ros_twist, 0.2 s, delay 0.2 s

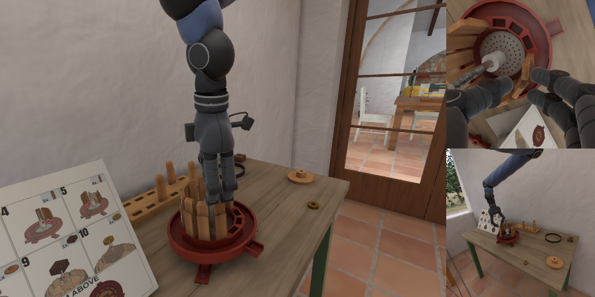R 577 -239 194, 9 -11 -99, -59 79 -14, 19, tips 0 -21 176, 15 21 177, -15 19 178. Base. Camera 427 132 418, 30 -90 -31, -95 -30 -5

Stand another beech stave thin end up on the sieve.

twist: {linear: {x: 0.252, y: -0.072, z: -0.013}, angular: {x: 0.13, y: 0.11, z: 0.42}}
gripper: {position: 0.026}
thumb: {thumb_x: 0.000, thumb_y: 0.000, thumb_z: 0.000}
index: {index_x: 0.000, index_y: 0.000, index_z: 0.000}
middle: {middle_x: 0.000, middle_y: 0.000, middle_z: 0.000}
cmd_vel: {linear: {x: 0.000, y: 0.000}, angular: {z: 0.00}}
